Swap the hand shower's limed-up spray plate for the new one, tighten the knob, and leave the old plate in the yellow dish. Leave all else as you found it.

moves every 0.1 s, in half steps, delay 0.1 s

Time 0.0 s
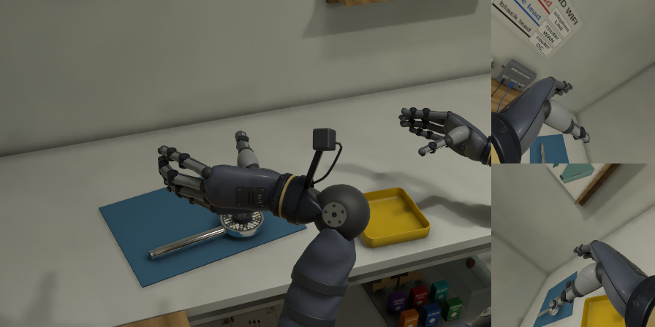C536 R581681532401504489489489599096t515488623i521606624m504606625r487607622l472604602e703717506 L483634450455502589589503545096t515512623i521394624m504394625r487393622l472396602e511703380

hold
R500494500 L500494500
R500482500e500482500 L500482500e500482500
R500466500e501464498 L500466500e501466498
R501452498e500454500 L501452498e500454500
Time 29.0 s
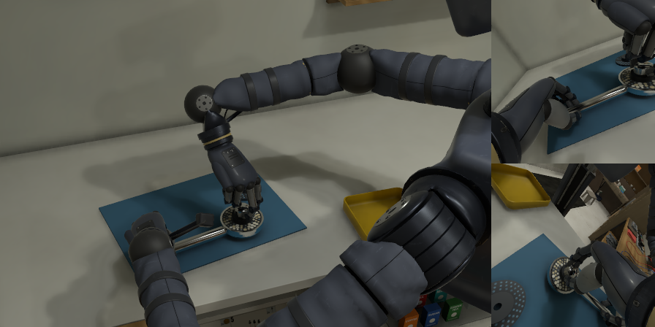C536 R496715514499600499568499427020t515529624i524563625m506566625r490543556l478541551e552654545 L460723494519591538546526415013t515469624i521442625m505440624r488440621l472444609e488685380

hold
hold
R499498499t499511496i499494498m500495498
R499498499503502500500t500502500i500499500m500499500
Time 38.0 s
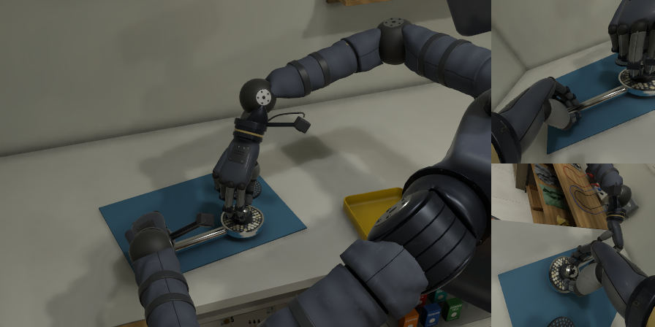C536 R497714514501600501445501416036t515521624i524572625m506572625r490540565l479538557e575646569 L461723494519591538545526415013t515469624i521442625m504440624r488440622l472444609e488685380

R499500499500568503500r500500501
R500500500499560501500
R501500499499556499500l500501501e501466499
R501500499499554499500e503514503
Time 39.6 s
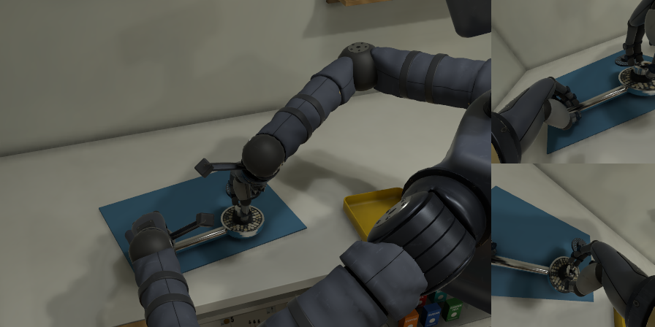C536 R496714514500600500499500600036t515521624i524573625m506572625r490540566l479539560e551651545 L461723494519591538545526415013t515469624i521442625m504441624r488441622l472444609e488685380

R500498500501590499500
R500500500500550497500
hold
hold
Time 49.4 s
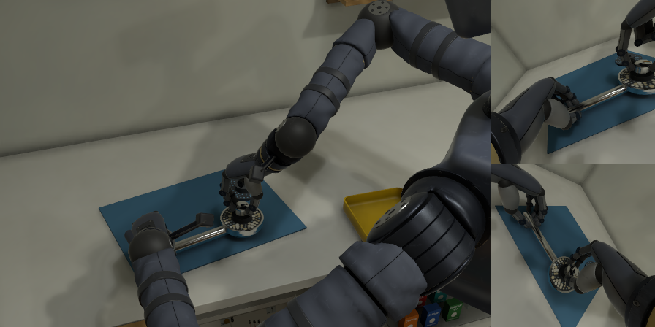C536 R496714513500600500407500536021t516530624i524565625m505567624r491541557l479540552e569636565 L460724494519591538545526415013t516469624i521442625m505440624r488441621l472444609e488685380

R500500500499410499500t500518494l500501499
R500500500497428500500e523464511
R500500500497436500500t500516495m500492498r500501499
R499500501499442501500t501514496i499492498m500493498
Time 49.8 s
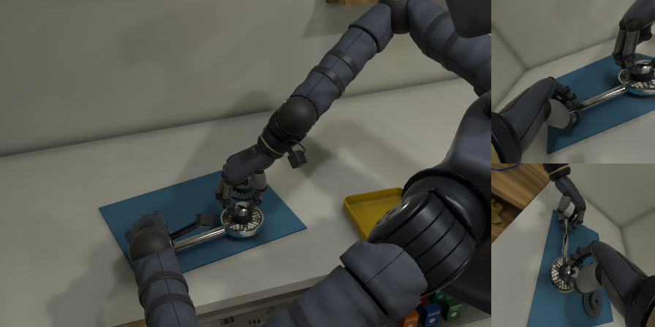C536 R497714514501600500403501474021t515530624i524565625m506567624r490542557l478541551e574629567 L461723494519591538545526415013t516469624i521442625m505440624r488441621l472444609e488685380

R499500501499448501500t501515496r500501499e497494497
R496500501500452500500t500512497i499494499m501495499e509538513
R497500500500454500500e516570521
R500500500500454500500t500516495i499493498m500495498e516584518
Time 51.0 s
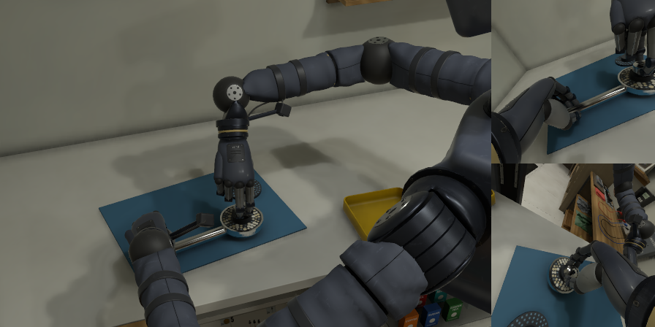C536 R496714515499600499528500404021t516529624i524564625m506566624r490543556l478541551e559656554 L461723494519591538545526415013t515469624i521442625m503440624r487441622l472444609e488684380

R500500497501406499500
R500498497501444499500 Lm501511495r501507497
hold
hold
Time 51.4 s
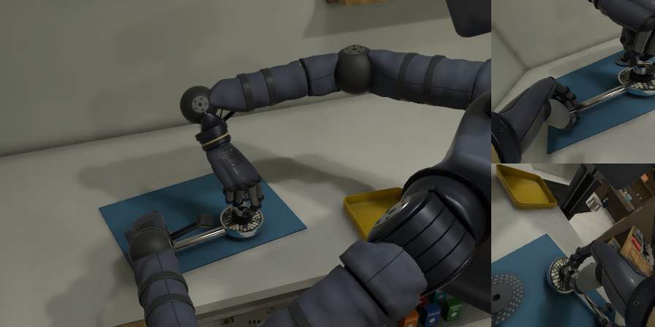C536 R496714514499600499573500432021t516529624i524565625m506566624r490543556l478541551e550653544 L461723494519591538545526415013t515469624i521442625m503440624r488441622l472444609e488685380

Rt499517495i499492498
R499500499501502499500t499508498i499496499m500497499
R499500499501512499500t500499500i500501500m500501500
R501500499501526499500t500498500i500502500m500502500
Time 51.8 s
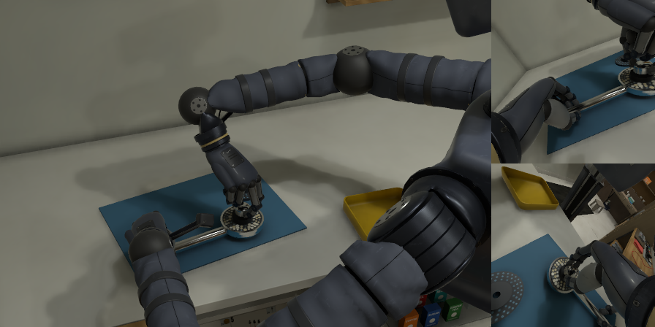C536 R496714514500600500572500431022t516529624i524565625m506567624r490543556l478541551e551654544 L461723494519591538545526415013t515469624i521442625m503440624r488441621l472444609e488685380

R501500499500556500500t500497500i500503500m500503500
R501500501500586500500t500497500i500503500m500504500e559506573
R503500503500602500500i500503500m500502500
R503500503500606500500t500498500i500503500r500500501l500500501e582494580
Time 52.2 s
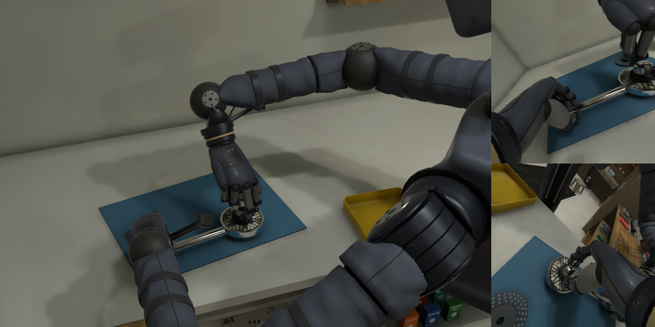C536 R496714514500600500532500405030t516525624i524569625m506571624r490543556l478541551e561655557 L461723494519591538545526415013t515469624i521442625m503440624r488441621l472444609e488684380

R501500501500606500500t500498500r500500503l500499503
R500500500499604501500t500498500i499502500m500501501r500497505
R501500499499592501500m501501501r500498506l501498505e553458541
R501500499499580501500t499499500i500501500r500500504l500500503
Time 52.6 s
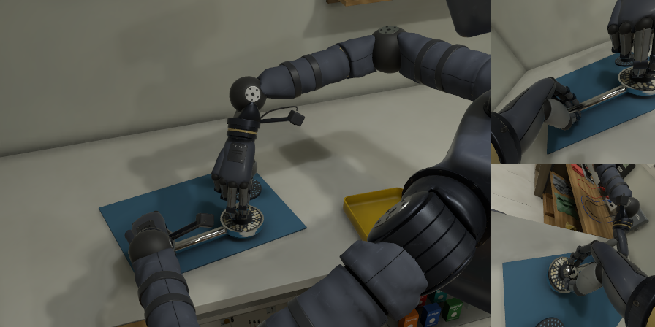C536 R496714514500600501458501409034t516522624i524571625m506572625r490541560l478540554e575650569 L461723494519591538545526415013t515469624i521442625m503440624r488441621l472444609e488684380

R500500500501572501500r500500504l500500503e518434514 Le500500500
R501500499500564500500r500500502
R500498500499560501500r500500502l500500502e504462502
R501500499499558501500r500500502e507506505
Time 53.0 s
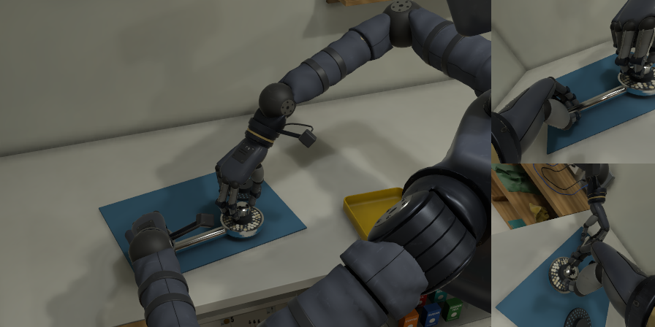C536 R497714514500600501419501441035t515522624i524572625m507572625r490540564l478540557e577638571 L461723494519591538545526415013t515469624i521442625m503440624r488441621l472444609e487684380

R500502500500562500500l501500501e508536506 Lt502471488r501506497e501504501
R499500501500572500500
R497500500500578500500
R494498500500586500500l500499501
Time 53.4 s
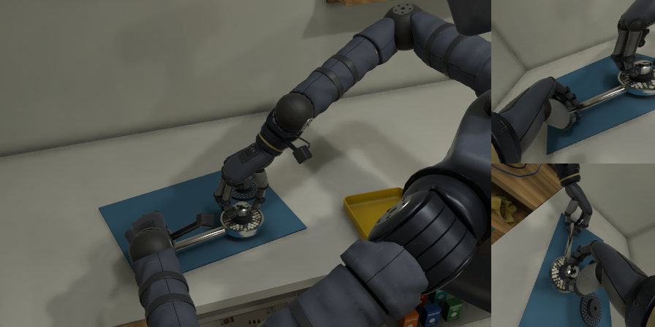C536 R497714514501600500402501479035t515522624i524572625m507572625r490540566l479540559e578644571 L461723494519591538545526415013t515469624i521442625m503440624r488440621l472444609e488685380

R497500500500598500500e451528466
R497500500501604501500
R497500500503606500500e429524440
R497502500501606499500
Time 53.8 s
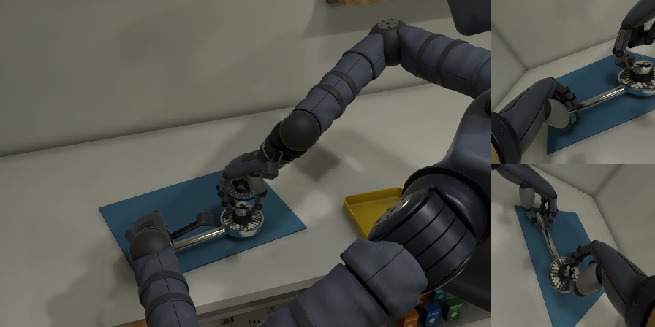C536 R496714513499600499416500554035t515522624i524572625m507572625r490540566l478539560e565652561 L461723494519591538545526415013t515469624i521442625m503440624r488440621l472444609e488685380

R499500499500606497500e434526428
R500502500500606497500e435500427
R501500501502606496500e438462430
R500500500502606496500e448470432
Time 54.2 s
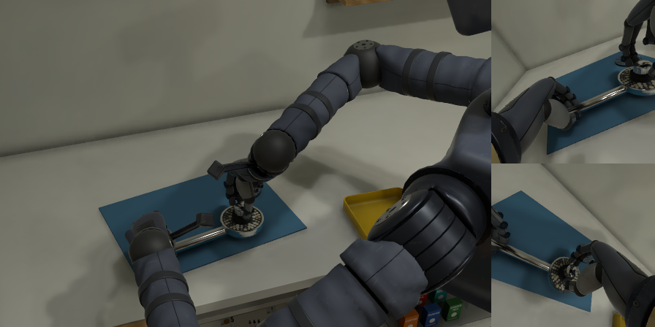C536 R496714514499600499478501598035t515522624i524572625m507572625r490540566l478539560e552651547 L461723494519591538545526415013t515469624i521442625m503440624r488440621l472444609e488685380

R499498501501604499500
R500498500501574499500
R503500500500532497500e493508483 Lm502512494r501505498
R500500500
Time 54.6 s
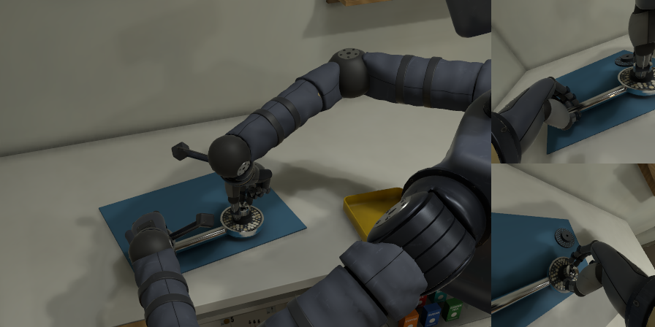C536 R496713514500600500539500592035t515522624i524572625m507572625r490540566l478539560e547653538 L461723494519591538545526415013t515469624i521442625m503440624r488440621l472444609e488685380

R500502500500500500500
hold
Rt500501500i500498500m500498500
Rt500509500i500495500m500495500
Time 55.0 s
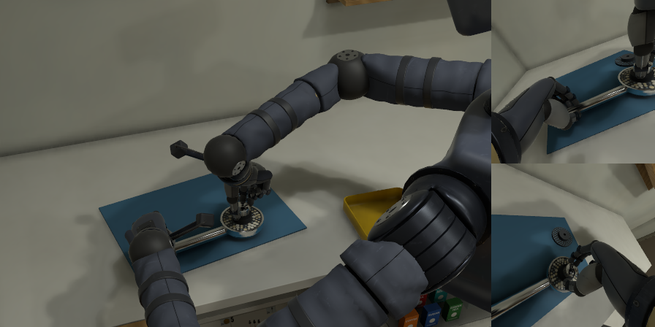C536 R496714513500600500540500592035t515522624i524572625m507572625r490540566l478539560e547653538 L461723494519591538546526415013t515469624i521442625m504440624r488440621l472444609e488684380

R499500501m500495500
R499500501500498500500t500503500i500495500m500495500
R499500501500496500500t500498500i500495500m500499500
Rt501504499i499498499m500497498
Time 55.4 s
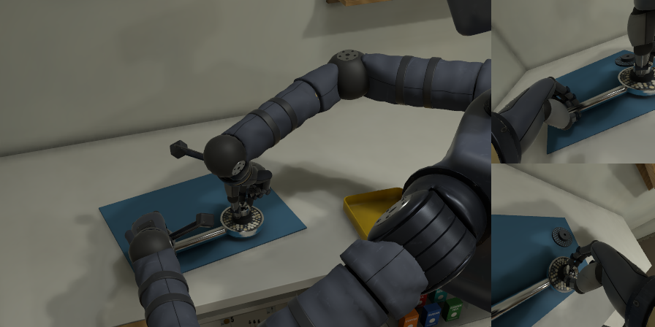C536 R496714514500600500539500592025t515527624i524567626m507568626r490540566l478539560e547653538 L461723494519591538546526415013t515469624i521442625m504440624r488440621l472444609e488684380

R500500500499498501500t502514497i499496499m499494498r500500497l501500498
R499500499500494500500t502520494i498491497m499490496
R500500500500490500500t502520494i499489497m499489496r500500497l501501497
R500498500500460500500m500489496r500500497e510482520
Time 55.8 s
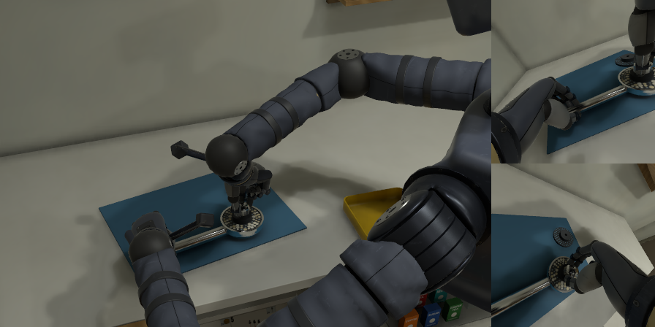C536 R496714514500600500536500593022t515530624i524566625m506567625r490540564l479539558e547652539 L461723494519591538546526415013t515469624i521442625m504440624r488440621l472444609e488684380

R499498501500420500500t501517495r500500497l501500498e516446536
R500498500500396500500t500512497i499492498m500492498r500500497l500500498e525432550
R501498499500390500500r500500497l500500498
R501498499499390499500t500515496i498491498m500491497l500500498
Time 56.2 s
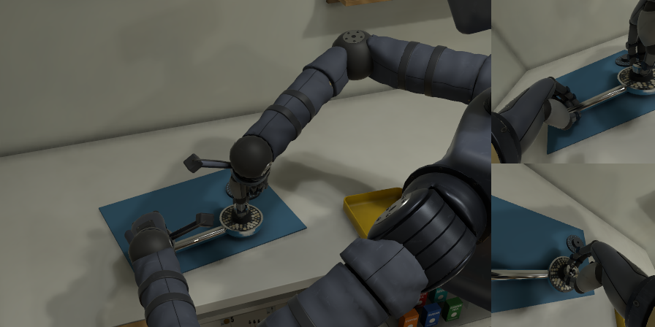C536 R496714514500600500477500597021t515530624i524566625m506567625r490540560l479540555e553642549 L461723494519591538546526415013t515469624i521442625m504440624r488440621l472444609e488685380

R501500499499390499500t500517494i498490497m500490496r500501497l500501498
R501500499500390500500t500516495i498492497m500491496l500501498
R501500499499390501500t501518494i499491497m500490496l500501498e568476562
R501500499499394501500t501520493r499501499
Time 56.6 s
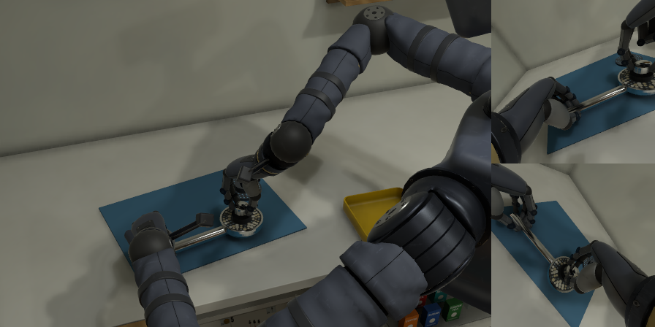C536 R496714514501600501413500550021t514529624i524565625m505566625r490541557l479541552e566637563 L460723494519591538546526415013t515469624i521442625m504440624r488440621l472444609e488684380

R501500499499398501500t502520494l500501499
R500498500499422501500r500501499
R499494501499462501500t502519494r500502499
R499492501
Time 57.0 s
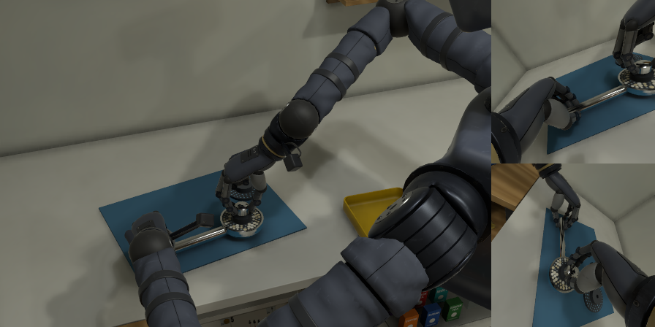C536 R496714514500600500401500488021t514530624i524564625m506566625r490542556l478542551e574633568 L461723494519591538546526415013t515469624i521442625m504440624r488440621l472444609e488684380

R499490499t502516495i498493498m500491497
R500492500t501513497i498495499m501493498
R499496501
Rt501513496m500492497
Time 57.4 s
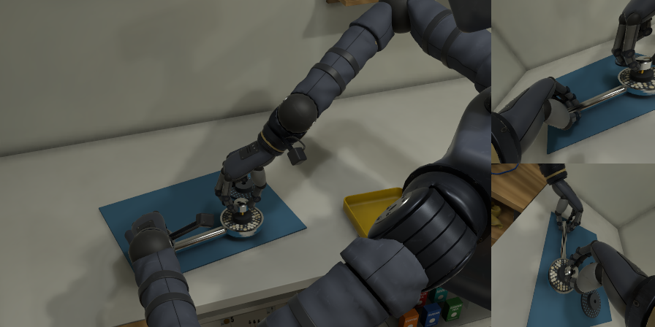C536 R496712513500600500401500487021t514530624i524564625m506567625r490543556l478542551e574632568 L461723494519591538545526415013t515469624i521442625m504440624r488440621l472444609e488684380

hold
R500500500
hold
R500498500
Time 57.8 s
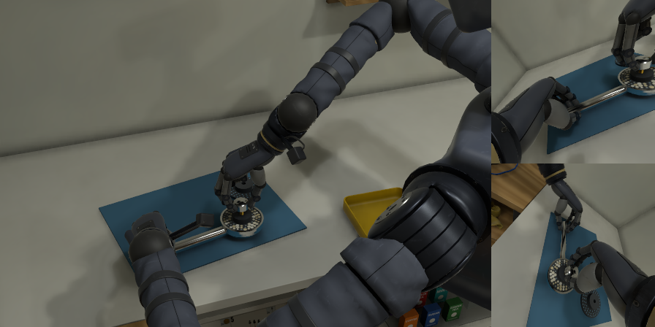C536 R496712514500600500401500487021t514530624i523564625m506567625r490543556l478542551e574632568 L461723494519591538545526415013t515469624i521442625m504440624r488440621l472444609e488684380

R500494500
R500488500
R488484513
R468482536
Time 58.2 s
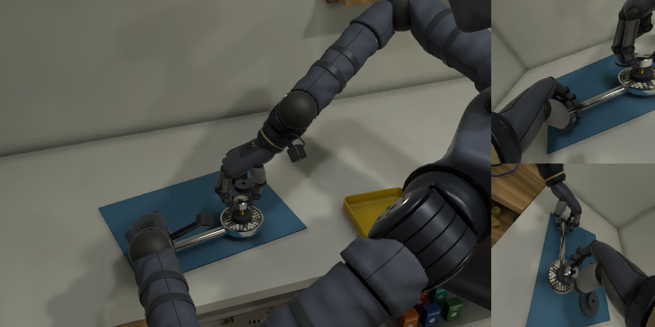C536 R496710514500600500401500487021t514530624i523564625m506567625r490543556l478542551e575631568 L461723494519591538545526415013t515469624i521442625m504440624r488440621l472444609e488684380

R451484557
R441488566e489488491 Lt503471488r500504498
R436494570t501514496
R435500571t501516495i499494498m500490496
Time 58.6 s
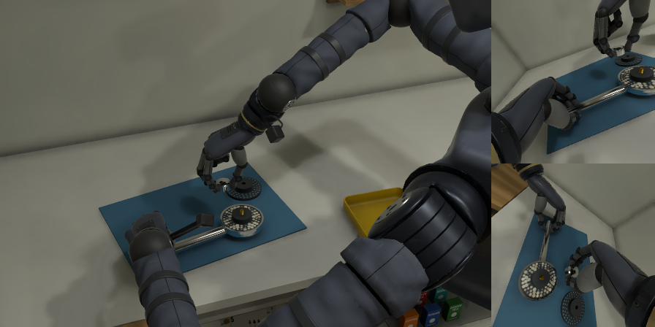C536 R483707527500600500401500487021t514530624i523564625m506567625r490543556l478542551e573629567 L461723494519591538546526415013t515469624i521442625m504440624r488440621l472444609e488684380

R438514568t501518494i499493498m500489496
R442528564t502519494i499492498
R453542555
R467550538i499493498e475546484
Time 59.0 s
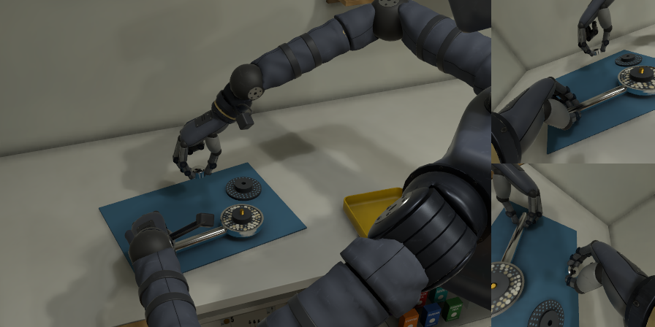C536 R471712541500600500401500487020t514530624i524564625m506566625r490543556l478542551e568638564 L461723494519591538546526415013t515469624i521442625m504440624r488440621l472444609e488684380

R480550520e482536486
R493544507e489526491
R498536504t501516495i499495498m500491496
R501530501t501513496i499496499m500492497
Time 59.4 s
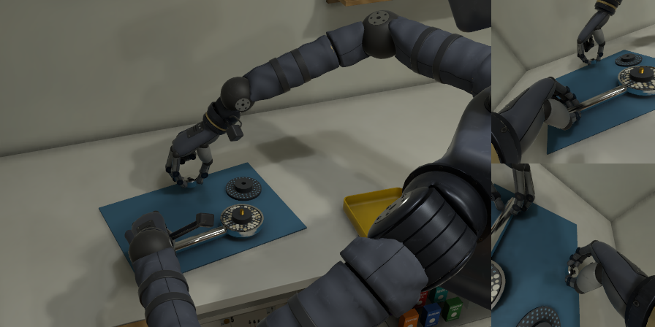C536 R469721543500600500401500487020t514530624i524564625m506567625r490543556l478542551e566643562 L461723494519591538545526415013t515469624i521442625m504440624r488440621l472444609e488684380

R500522500
R500514500
R500508500
hold
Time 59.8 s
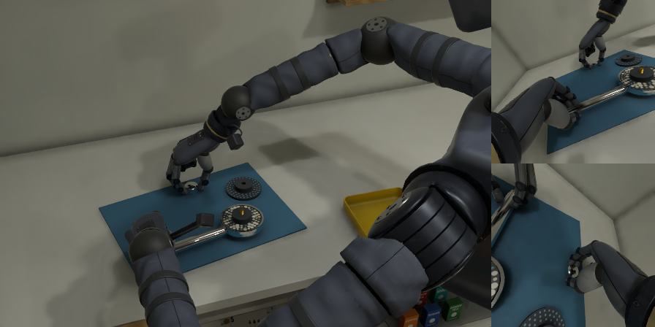C536 R469725543500600500401500487021t514530624i524564625m506567625r490543556l478542551e565646562 L461723494519591538545526415013t515469624i521442625m504440624r488440621l472444609e488684380

hold
R500500500500498500500t501511497i499496499m500493498
Rt500504499i500499499m500498499
Rt500499500i500501500m500501500
R499498501t500498500i500502500m500502500
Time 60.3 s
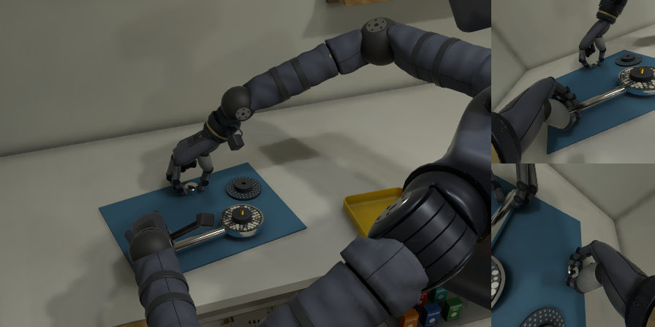C536 R469725543500600500401500487021t514529624i524564625m506567625r490543556l478542551e565647562 L461723494519591538545526415013t515469624i521442625m504440624r488440621l472444609e488684380

R499496501t500497500i500503500m500503500
R500494500t500496500i500504500m500504500
R500486500t501488500i500511500m500510500r500498503l500498504
R500478500i500510501m500509500r500499503l500499503
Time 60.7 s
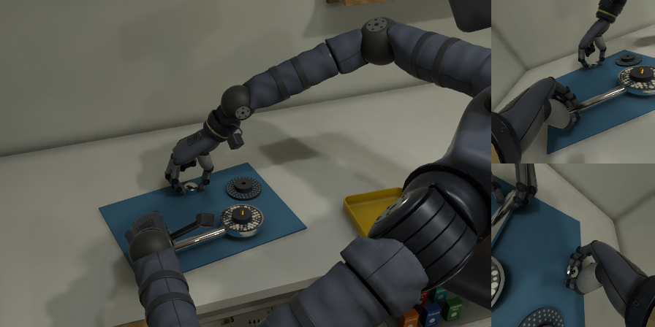C536 R469724543500600500401500487031t514525624i524569625m506572625r490543556l478542551e565646562 L461723494519591538545526415013t515469624i521442625m504440624r488440621l472444609e488684380

R500470500m500505500r500498506l501498505 Lr500503499
R503464497i500503500r500499504l501500503
R512454487r500500502l500500503e509458508 Le499500501
R526446472r500500502l500500502
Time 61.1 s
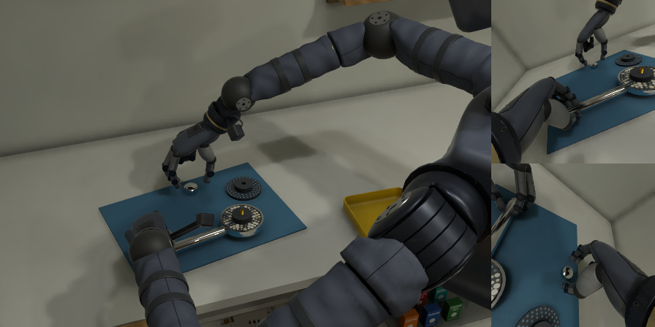C536 R469717543500600500401500487048t515515624i524578625m507579625r490541562l479540556e567640563 L461723494519591538545526415013t515469624i521442625m504440624r488440621l472444609e488684380

R542452454r500500502
R555468441r500500502l500500501
R562484434r500500502l500500501
R562494432
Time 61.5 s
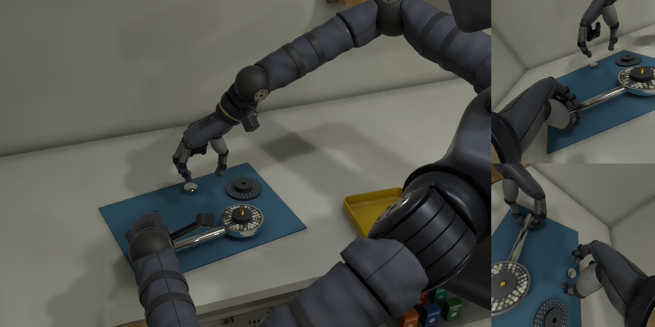C536 R479708532499600500401499487049t515515624i524579625m507579625r490541564l478540558e572630566 L461723494519591538546526415013t515469624i521442625m504440624r488440621l472444609e488684380

R562504432e514484507
R559510434r500499501e505496503
R552518444l501499501e503508503
R539522457
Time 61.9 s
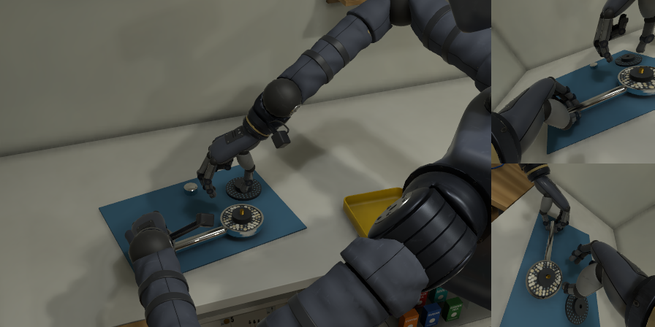C536 R492709518499600500401499487049t515515624i524579625m507579625r490540566l478540559e574629568 L461723494519591538546526415013t515469624i521442625m504440624r488440621l472444609e488683380

R523528477
R506530492
R501530499
R500522500
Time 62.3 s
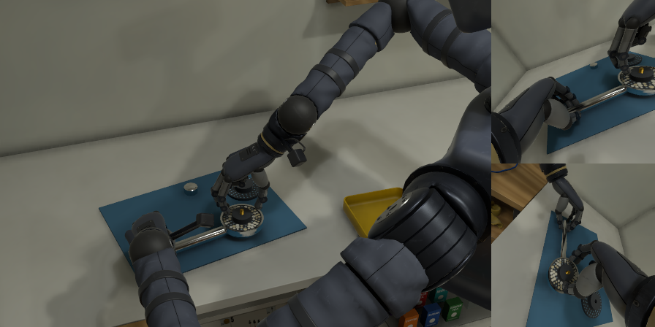C536 R496715514500600500401500487049t515515624i524579625m507579625r490540566l479539560e574634568 L461723494519591538546526415013t515469624i521442625m504440624r488440621l472444609e488684380

R499516501
R499510501
hold
hold
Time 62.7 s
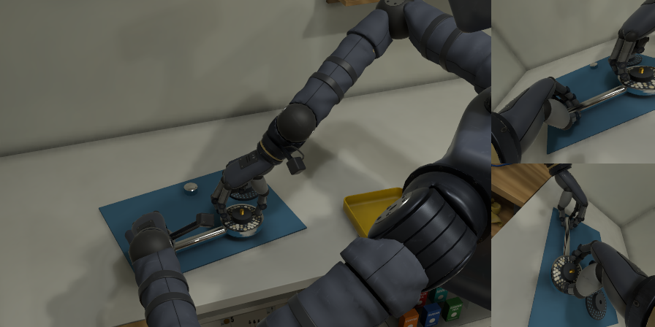C536 R496718514500600500401500487049t515515624i524579625m507579625r490540566l479539560e573635568 L461723494519591538546526415013t515469624i521442625m504440624r488440621l472444609e488684380

R500500500
hold
Rt500504501i500496500m500496500
Rt500512501i500488500m500488500
Rt500508500i500491500m500491500
Rt501506499i499497500m500497499r500500499l500500499
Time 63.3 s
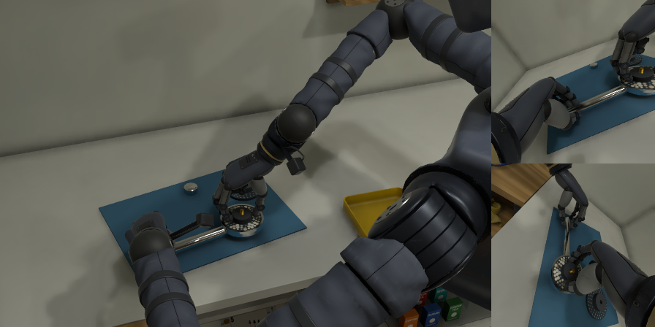C536 R496718514500600500401500487034t515522625i524571626m507571626r490540566l479539560e573635568 L461723494519591538546526415013t515469624i521442625m504440624r488440621l472444609e488684380

Rt501514497i499496499m500495498r500500497l500500498
Rt502522494i499491498m499491497l501500497
Ri499490497m499490496r500500497
Rt501515496i499491498m500491497r500500497l501501497
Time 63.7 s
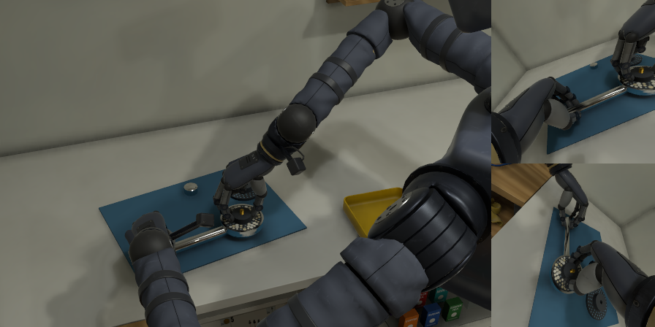C536 R496718514500600500401500487031t516525624i524571625m506571625r490540563l479539557e573636568 L461723494519591538546526415013t515469624i521442625m504440624r488440621l472444609e488684380

Rr500500497
R500496500t500515497m500491498r500500497l500500498
R500490500r500500497l500500498
R500482500
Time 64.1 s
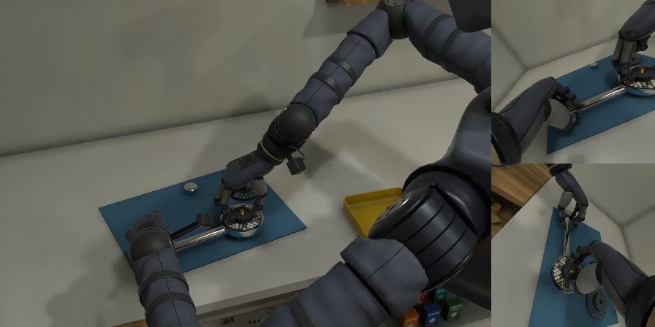C536 R496717514500600500401500487031t515524624i524570625m506570625r490540560l479539554e573635568 L461723494519591538546526415013t515469624i521442625m504440624r488440621l472444609e488684380

R500474500t500516496r500501498l500501498
R499464501e504466499
R494460502
R474466510r499501499l500501499
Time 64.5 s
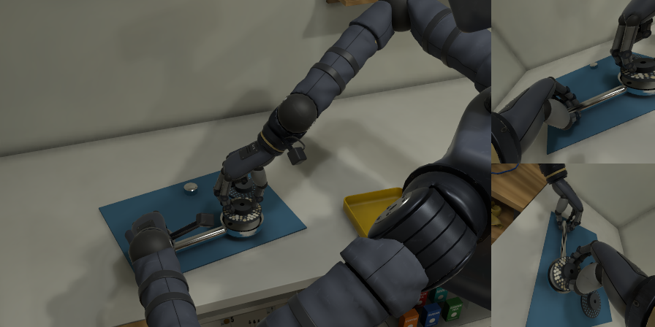C536 R496711514500600500401500487031t515524624i524570625m506570625r490541558l479540552e574631568 L461723494519591538546526415013t515469624i521442625m504440624r488440621l472444609e488684380

R449476521
R433486530
R424496532r500501499l500501499
R427512532t500518495i499492498m500491497e463512474
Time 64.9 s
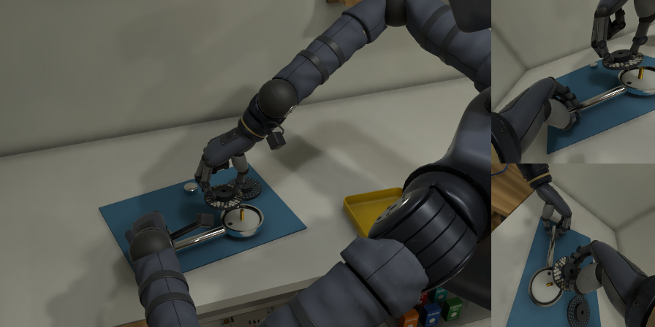C536 R483707519500600500401500487031t515524624i524570625m506570625r490542557l478542551e569628564 L461723494519591538546526415013t515469624i521442625m504440624r488440621l472444609e488684380

R433526530t500520495i499491498m500490497r500502499
R448536522t501522493i499489497m500488496
R464542516
R481544509
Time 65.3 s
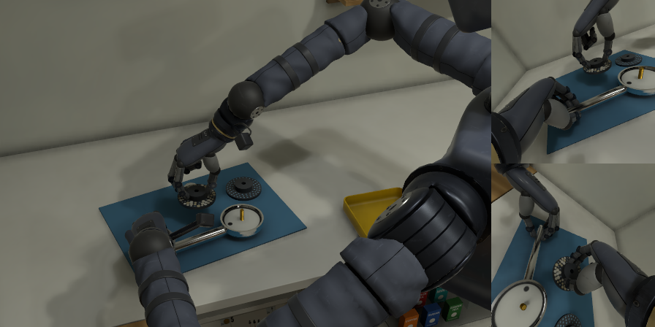C536 R472713524500600500401500486030t515524624i525569625m506570625r490543556l478542551e564632560 L461723494519591538546526415013t515469624i521442625m504440624r488440621l472444609e488684380

R496544504t501522494i498490498
R500538500t501518495i498492498m500490496
R500530500t500515496i498494498m500491497
R500520500e501524501 Le500500500
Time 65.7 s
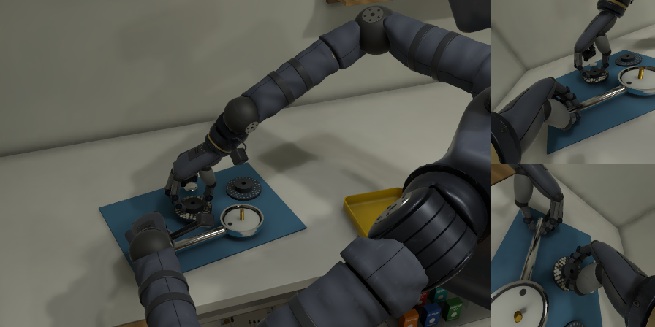C536 R471722524500600500401500486031t515524624i524569625m506570625r490543556l478542551e561640558 L461723494519591538546526415013t515469624i521442625m504440624r488440621l472444609e488684380

R501514501i499493499e504526504
hold
hold
hold
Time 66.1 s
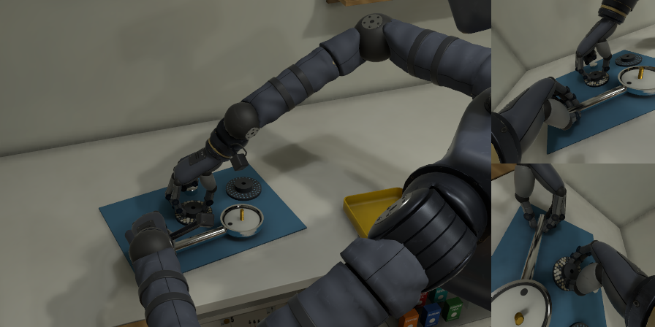C536 R471724525500600500401500487031t514524624i524569625m506570625r490543556l478542551e562643559 L461723494519591538546526415013t515469624i521442625m504440624r488440621l472444609e488684380

Rt500512498i499495499m500494498
Rt500504500i500498500m500498500
Rt500499500i500501500m500501500 Li500511496
R500500500t500498500i500502500m500502500
R500498500t500497500i500504500m500503500
R499494501t500496500i500504500m500504500
R499488501t500494500i500507500m500506500r500498504l500498504
